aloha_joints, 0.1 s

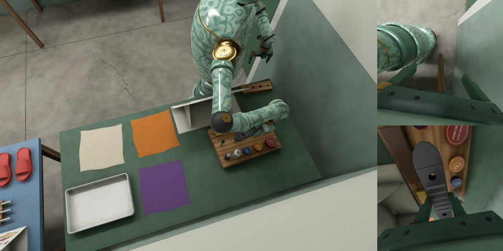R joints 106 83 -116 125 -135 115 -36, 299 -419 969, -23 -19 -95, 66 -76 -1, 41. L joints 26 40 -61 135 86 -132 53, 255 153 847, 0 0 -100, 93 36 0, 110. Torso joints 360. Base. Camera 106 -910 2000, -12 37 -92, 95 31 0
[0.454, 0.694, -1.066, 2.352, 1.506, -2.307, 0.927, 1.00, 1.850, 1.443, -2.020, 2.183, -2.365, 2.013, -0.634, 0.38, 0.360, 0.000, 0.000, 0.000]

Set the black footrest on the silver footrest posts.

[0.453, 0.694, -1.066, 2.352, 1.505, -2.307, 0.925, 1.00, 1.810, 1.457, -2.029, 2.191, -2.360, 1.975, -0.562, 0.01, 0.360, 0.000, 0.000, 0.000]
